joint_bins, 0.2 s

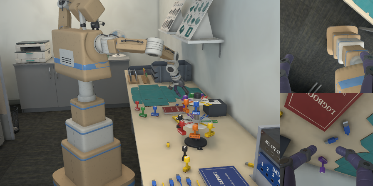R joints 99 76 -120 98 -43 -12 21, 429 -506 84, 43 -2 -90, 3 100 0, 37, tips 0 -27 146, 0 26 147. L joints 164 33 -117 120 -76 59 -100, 266 248 413, 0 0 -100, 0 -100 0, 126, tips 0 75 146, 0 -74 147. Torso joints 490. Base. Camera -886 -1606 635, 62 73 -29, 75 -66 -3

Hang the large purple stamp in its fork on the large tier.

118 105 135 102 139 125 144 74 128 128 128 128 128 128 128 128 128 128 128 128 128 255 128 128 128 128 128 128 128 128 128 128
